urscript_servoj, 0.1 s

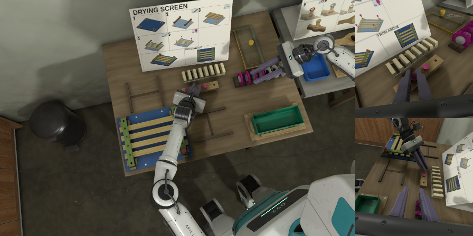R joints 96 67 -95 83 -47 66 -64, 547 -284 975, 25 68 -69, 94 -34 0, 30. L joints 85 7 -107 57 -78 26 -8, 676 -92 843, 44 -58 -68, -80 -61 0, 16. Torso joints 311. Base. Camera 366 203 1921, 21 -13 -97, -54 -84 -1
servoj([1.6699, 1.1752, -1.6526, 1.4406, -0.8240, 1.1490, -1.1151]) # right
rq_move(196) # right
servoj([1.4914, 0.1306, -1.8633, 0.9906, -1.3615, 0.4566, -0.1397]) # left
rq_move(224) # left
set_torso([0.311])
set_base([0.000, 0.000, 0.0000])

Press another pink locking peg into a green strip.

servoj([1.4963, 0.1320, -1.8631, 0.9943, -1.3614, 0.4594, -0.1361]) # left
rq_move(255) # left
set_base([0.000, 0.000, 0.0001])
